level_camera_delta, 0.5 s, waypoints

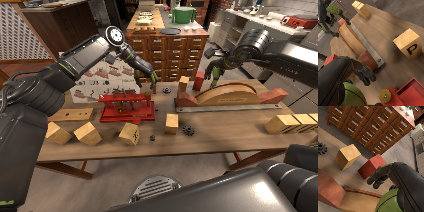R 246 312 427, 0 100 0, 3 0 100, 56, tips 15 11 124, 24 83 126, 6 82 125, -10 40 66, -21 39 59. L -64 328 417, 1 100 1, -100 1 9, 40, tips 15 -19 124, 24 -74 125, 7 -74 125, -10 -41 65, -21 -40 59. Base. Camera 1316, 0 76 65, 100 0 0

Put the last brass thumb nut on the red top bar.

R499499500499499501499t500500500i500500500m500500500r500500499l499500500 L500486500500500500501t500501500i500500500m500499500r500500501l500501501 B500500500
